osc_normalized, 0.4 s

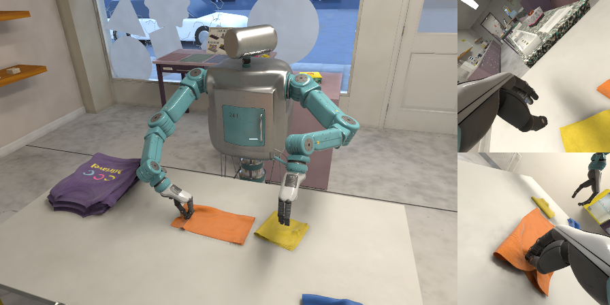R 592 -94 814, 0 8 -100, 0 100 8, 0, tips 14 50 120, 22 51 124, 4 52 124. L 653 296 953, 0 0 -100, -100 0 0, 39, tips 15 -20 124, 21 -74 125, 4 -75 126. Base. Camera 1458 420 1618, -82 -31 -48, -33 94 -4

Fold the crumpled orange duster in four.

[0.000, 0.009, 0.028, -0.009, 0.004, 0.000, 1.00, 0.000, 0.000, 0.000, 0.000, 0.000, 0.000, 0.000, 0.000, 0.000, 0.000, 0.000, 0.000, 0.000, 0.000, 0.000, 0.17, 0.000, 0.000, 0.000, 0.000, 0.000, 0.000, 0.000, 0.000, 0.000, 0.000, 0.000, 0.000]
